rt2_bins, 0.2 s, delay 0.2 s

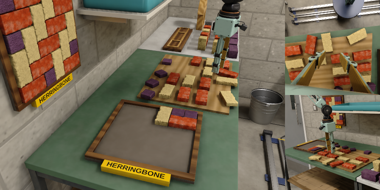R 619 -338 114, 2 2 -100, 25 97 2, 66. Base. Camera 621 846 622, 27 -81 -52, -95 -32 1

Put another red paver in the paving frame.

0 113 97 122 128 128 123 159 128 128 128
